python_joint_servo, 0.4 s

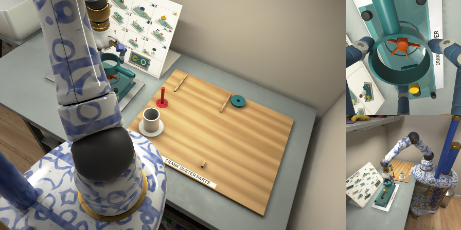R joints -54 42 -20 95 18 47 -109, 442 322 132, 0 -1 -100, -72 69 0, 82, tips 0 -52 146, 40 23 146, -43 25 146. Torso joints 593. Base. Camera -104 -200 785, 56 24 -79, 48 -87 7
arm.servo_j([-0.950, 0.733, -0.348, 1.650, 0.312, 0.820, -1.907])
arm.gripper.move(0.082)
arm.move_thumb(0.000, -0.052, 0.146)
arm.move_index(0.040, 0.023, 0.146)
arm.move_middle(-0.043, 0.025, 0.146)
torso.move(0.593)
base.move(0.000, 0.000, 0.000)

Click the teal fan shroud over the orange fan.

arm.servo_j([-0.938, 0.759, -0.334, 1.653, 0.326, 0.785, -1.919])
arm.gripper.move(0.067)
arm.move_thumb(0.000, -0.044, 0.146)
arm.move_index(0.028, 0.017, 0.144)
arm.move_middle(-0.031, 0.018, 0.145)
